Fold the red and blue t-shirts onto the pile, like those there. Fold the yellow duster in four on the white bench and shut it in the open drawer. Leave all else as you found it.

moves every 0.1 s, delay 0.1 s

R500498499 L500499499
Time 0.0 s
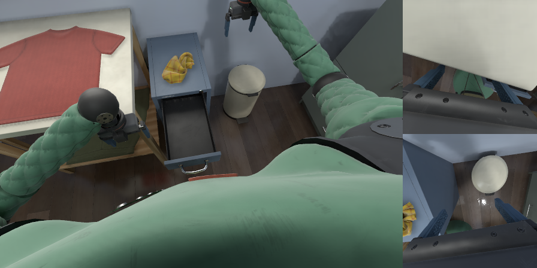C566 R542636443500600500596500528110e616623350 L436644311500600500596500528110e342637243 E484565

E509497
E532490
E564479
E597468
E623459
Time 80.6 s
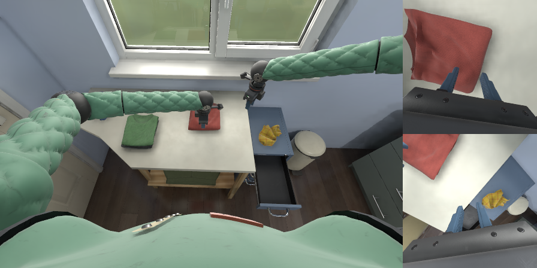C558 R562671400500600502567499574030e649552336 L502702395500599515497515401050e388610344 E500557

R516487475499512500500e515496485 L500519495
R510490482499508500500e510498490 L499516497
R505494489e503500497 L499508499
R501498496500501500500 L499502498
hold
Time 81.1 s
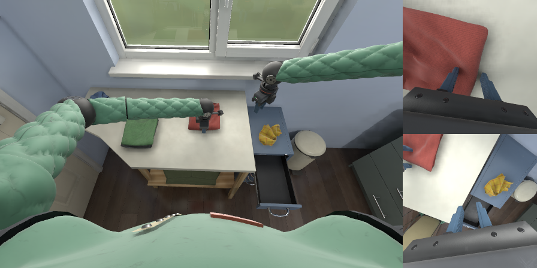C558 R569665391500600501578500562030e659547326 L502709394500599515497515401050e390614343 E500557

hold
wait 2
R499499499 L499499500
R498499499
hold
hold
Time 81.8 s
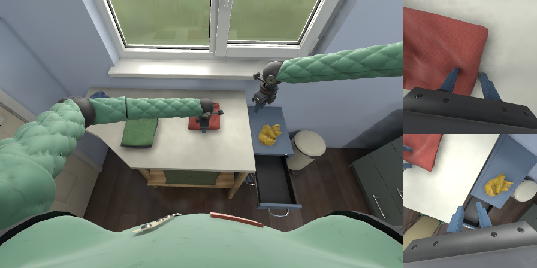C558 R569665391500600501578500562030e659547326 L502709394500599515497515401050e390614343 E500557

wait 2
L499499499
L499500499
hold
L499500499
hold
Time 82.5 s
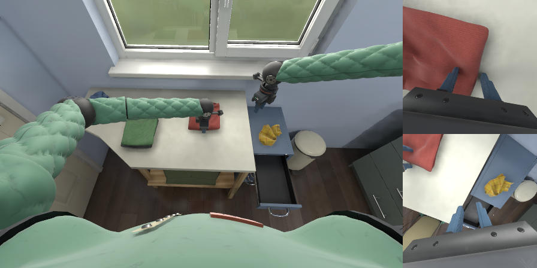C558 R569665391500600501578500562030e659547326 L502710394500599515497515401050e390614343 E500557

L499500499500500500494
L499500500
L499500501500500500490
hold
L499499500500500500493
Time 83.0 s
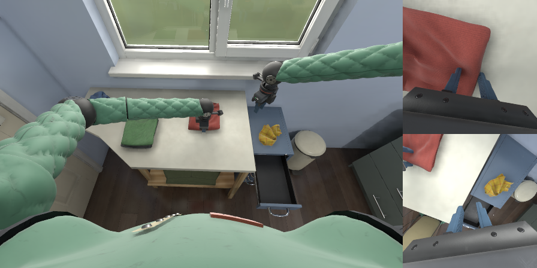C558 R569665391500600501578500562030e659547326 L502710395500599515497514401039e391615343 E500557

L499500501
L499500501500500499494
L500500501
L499500501500500500495
hold
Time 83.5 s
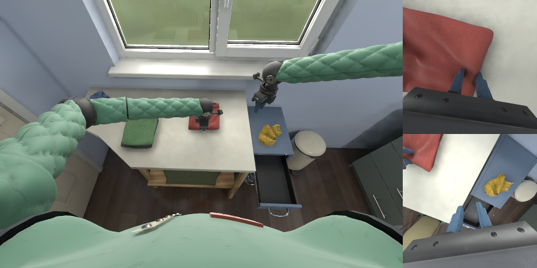C558 R569665391500600501578500562030e659547326 L502711396500599514497514401021e391615343 E500557

L499499500500500500494
L500500501
L500500501500500500494
L499500500
L499500500500500500496
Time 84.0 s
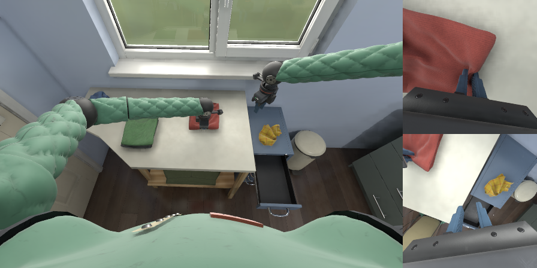C558 R569665391500600501578500562030e659547326 L502711396500599514497514401011e391615343 E500557

L499500501
L499500501
L499500501
hold
hold
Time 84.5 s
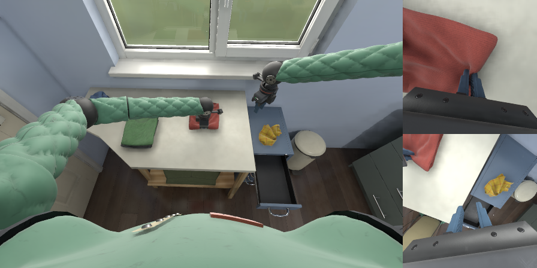C558 R569665391500600501578500562030e659547326 L502711397500599514497514401006e392615343 E500557

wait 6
L499490500502500500500
L499481501504500500500
L499471503506500499500
L499465504507501499500
L499463505505501500500
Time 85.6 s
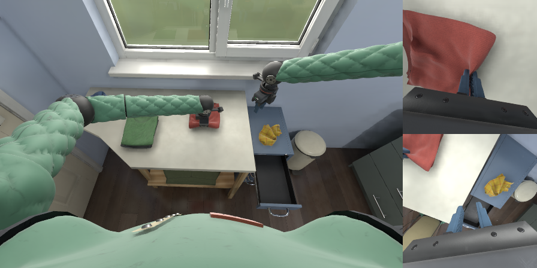C558 R569665390500600501578500562030e659547326 L502704398500598520497520402005e389612343 E500557

L500463507502500500500e500483509
L500463509e503482511
L500464511498500500500
L500464512496500500500
L500464512496500500500
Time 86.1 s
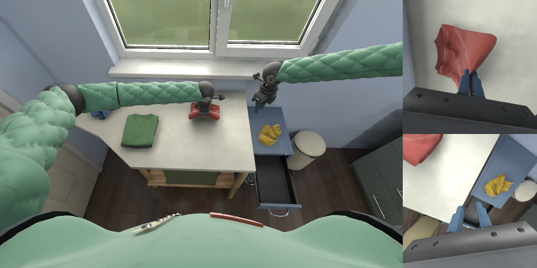C558 R569665391500600501578500562030e659547326 L503682404501598522496522403005e386601348 E500557

L499465511496500500500
L499465510496499500500
L498463510495498500500e508483510
L497464509494497500500e508483510
L495463510494497500500
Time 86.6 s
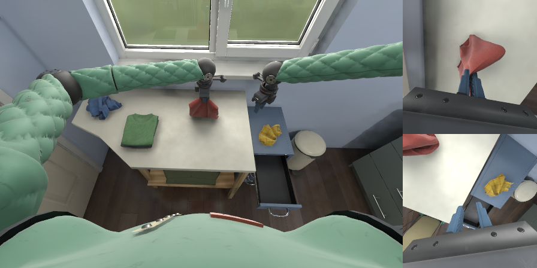C558 R569665390500600501578500562030e659547326 L502663410501599513498513401005e387591352 E500557

L493466508493497500500
L493466508494497500500
L493470506495497500500
L494476504496498500500
L495482503497498500500
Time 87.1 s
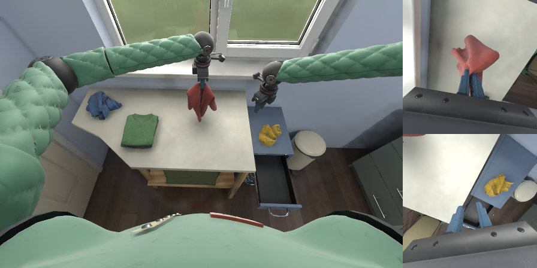C558 R569665390500600501578500562030e659547326 L500647414500600503504503400005e387585354 E500557

L497490501498499500500
hold
L499498499
hold
hold
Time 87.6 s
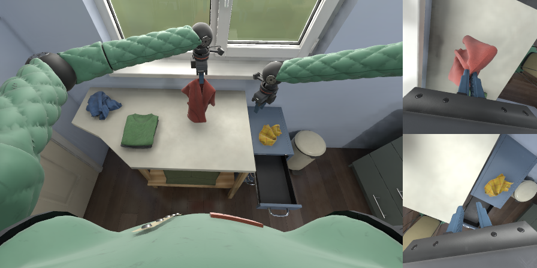C558 R569665390500600501578500562030e659547326 L499643415500600500505500400005e387583355 E500557

hold
hold
hold
hold
hold
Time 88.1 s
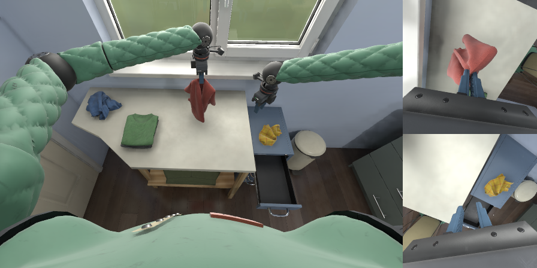C558 R569665390500600501578500562030e659547325 L499643415500600500505500400005e387583355 E500557

hold
hold
hold
hold
hold
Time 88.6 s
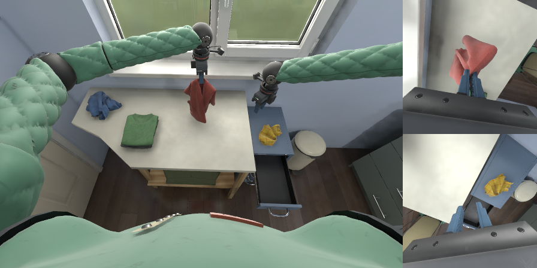C558 R569665390500600501578500562030e659547326 L499643415500600500505500400005e387583355 E500557

hold
hold
hold
hold
hold
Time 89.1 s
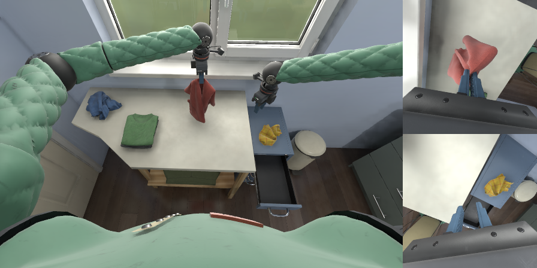C558 R569665390500600501578500562030e659547326 L499643415500600500505500400005e387583355 E500557

hold
hold
hold
hold
hold
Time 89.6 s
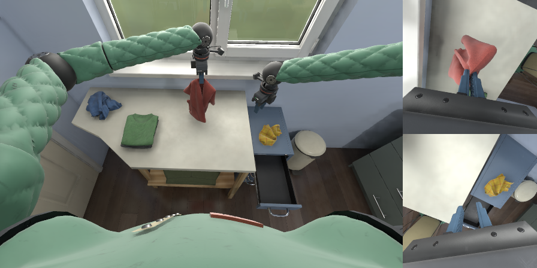C558 R569665390500600501578500562030e659547326 L499643415500600500505500400005e387583355 E500557

hold
hold
hold
hold
L498498500500496500500
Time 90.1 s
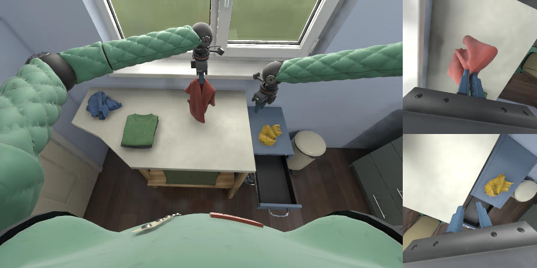C558 R569665390500600501578500562030e659547326 L499643415500600500505500400005e387583355 E500557

L498498500500491500500
L498497501500486500500e506502502
L498497502500483500500
L497497503501482500500
L497498502501482500500
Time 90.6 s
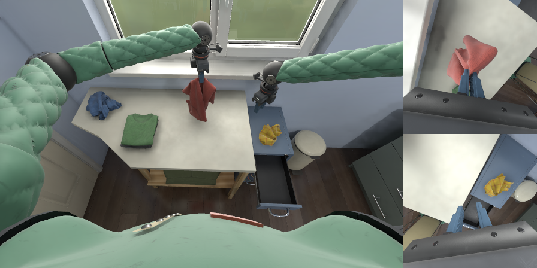C558 R569665390500600501578500562030e659547325 L498642417500600500528500404005e387584355 E500557

L497498502500482500500
L498497502500482500500
L498497502500482500500
L497497502500482500500e507502502
L497497502500482499500
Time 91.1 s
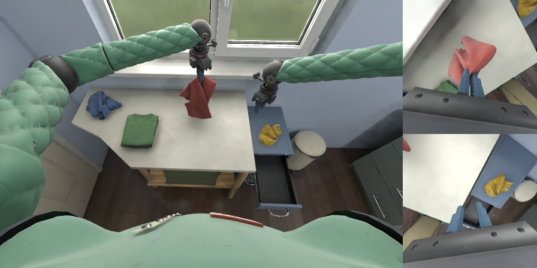C558 R569665390500600501578500562030e659547325 L497642418500600500556500417005e387586354 E500557

L498497502501482499500
L498498501500482500500
L498497502500482500500
L498498502500483500500
L497499502500482500500
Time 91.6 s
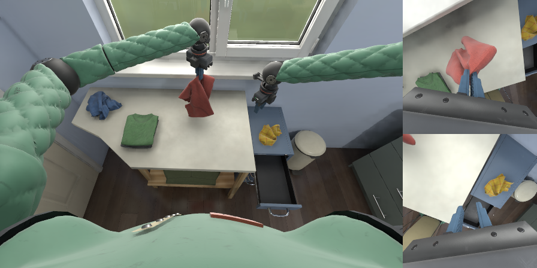C558 R569665390500600501578500562030e659547326 L496641420500600500581500442005e388587354 E500557

L497498502500482500500
L498498502500482500500e508503502
L498498501501482500500
L498498501501482500500
L498498501500482500500
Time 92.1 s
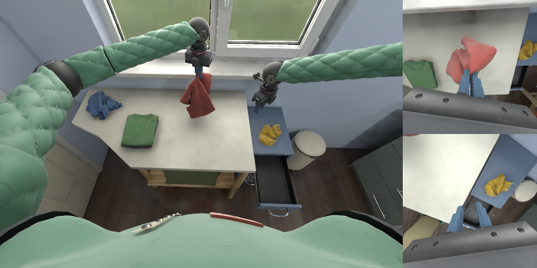C558 R569665390500600501578500562030e659547325 L496641422500600500596500473005e388589353 E500557

L498498502500482500500
L498498502500482500500
L497498502500482500500
L497499501500482500500e507503502
L498499501500482499500
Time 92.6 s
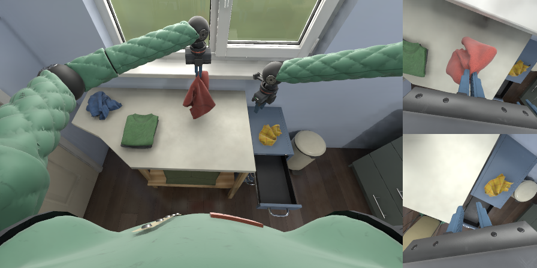C558 R569665390500600501578500562030e659547325 L495641424500600500600500508005e389592353 E500557

L498498502501482499500
L497498502500482500500
L498498502500482500500
L498499501500482500500
L498499501500482500500
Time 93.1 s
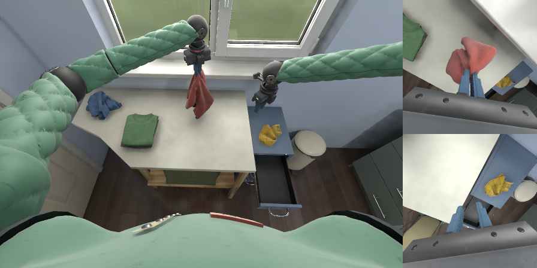C558 R569665390500600501578500562030e659547325 L494641425500600500591500542005e390594352 E500557

L498498501500482500500
L498499501500482500500e509503502
L498499501501482500500
L498498501501482500500
L499499501500482500500
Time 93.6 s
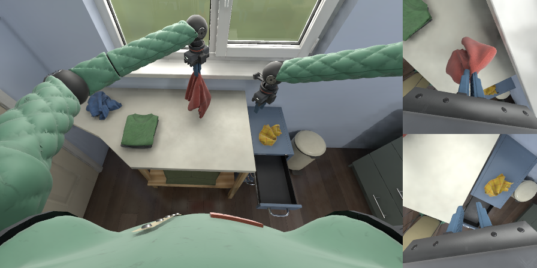C558 R569665390500600501578500562030e659547325 L494642426500600500571500570005e391596352 E500557

L499498502500482500500
L498499501500482500500
L498500501500482500500
L498499501500482499500e509504502
L498498501501482499500
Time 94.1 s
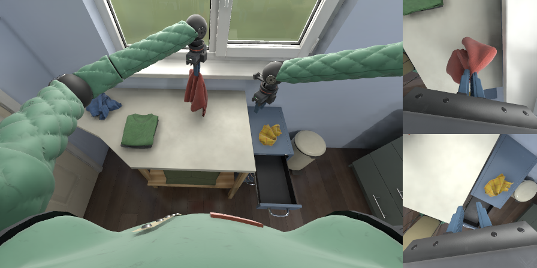C558 R569665390500600501578500562030e659547325 L493642428500600500543500590005e393600351 E500557

L498499501501482500500
L499500500500484500500
L498499501500485500500
L498499501500488500500
L499499500500492500500
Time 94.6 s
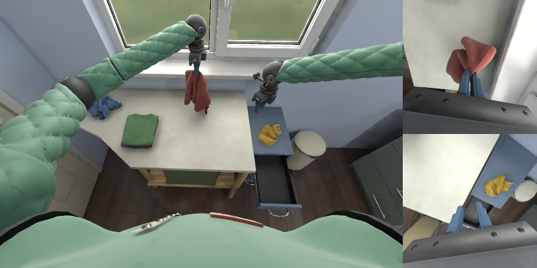C558 R569665390500600501578500562030e659547325 L493642429500600500511500599005e394602350 E500557

L499499499500496500500
hold
hold
hold
hold
